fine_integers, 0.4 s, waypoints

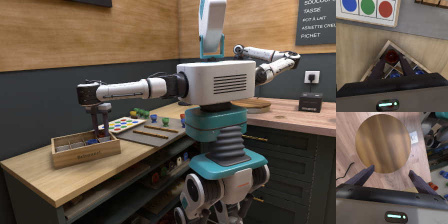R 338 -384 213, 0 0 -100, 0 100 0, 128. L 381 499 63, 0 0 -100, -64 -77 0, 50. Base. Camera -813 595 457, 90 -37 -25, -39 -92 -5
33787,-38359,21288,3,31413,-12,12800,38053,49922,6338,29529,-10680,24,5017,0,0,0

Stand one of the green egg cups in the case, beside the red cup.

33781,-38364,21292,3,31413,-12,12800,38042,49808,7903,29541,-10681,51,5018,-6,0,0
